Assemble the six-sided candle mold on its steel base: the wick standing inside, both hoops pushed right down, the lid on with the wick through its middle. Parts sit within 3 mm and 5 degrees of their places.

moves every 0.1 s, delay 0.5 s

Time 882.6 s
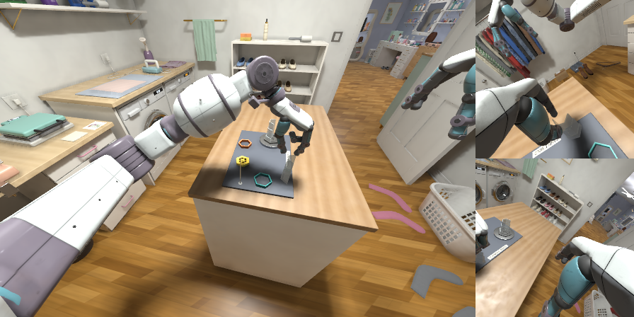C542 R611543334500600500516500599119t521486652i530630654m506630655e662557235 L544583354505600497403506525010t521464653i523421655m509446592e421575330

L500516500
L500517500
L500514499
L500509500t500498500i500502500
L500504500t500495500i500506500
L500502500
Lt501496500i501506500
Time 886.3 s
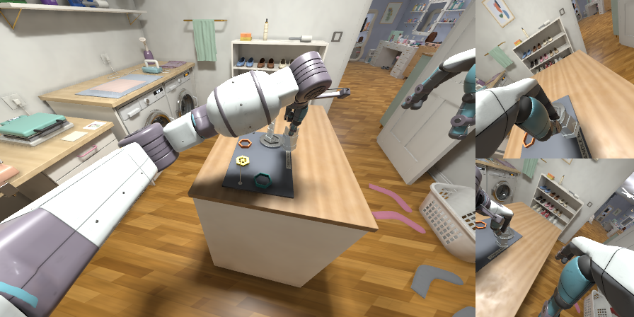C542 R611543334501600500516500599119t521486652i530630654m506630655e662557235 L551581384503600505499505400000t521456653i526439654m509445579e441567335

L499499520500468500500e540463494
L498498520501468501500e542466490
L497499520501468501500e545472487
L497500518500470501500e547477484
L496501516500473500500e547484484
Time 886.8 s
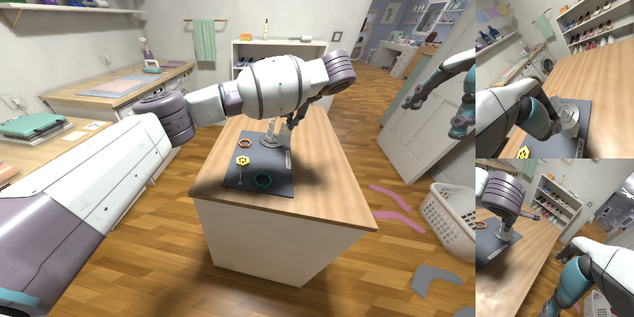C542 R611543334501600500516500599119t521486652i530630654m506630655e662557235 L551582395499600505556505417000t522456653i526439654m509444578e458545337

L497503513501480500500e538493486
L498505508501487500500e527501490
L499506503500494500500
L499502502500498500500
hold
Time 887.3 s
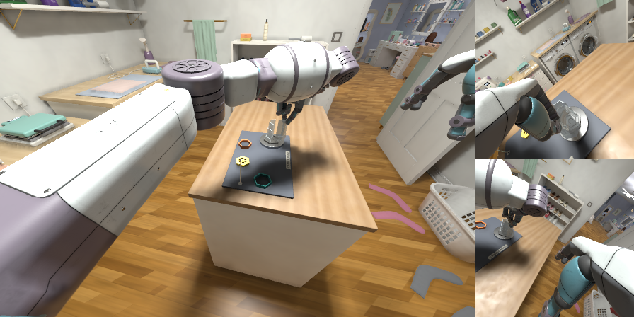C542 R611543334501600500516500599119t521486652i530630654m506630655e662557235 L550582405496600503592505461000t522456653i526439654m509444578e480530332

hold
hold
hold
L498501500501499501500
L496502501501498501500
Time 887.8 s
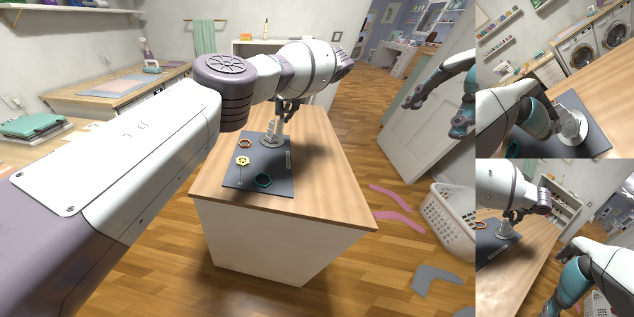C542 R611543334500600500516500599119t521486652i530630654m506630655e662557235 L549584409496600502598505482000t522456653i526439654m509444578e492528327

L495503501500497500500
L495502501500497500500t504483495i501507498e500499500
L495502501501497501500e500496499
L496502501
L497504500500499500500
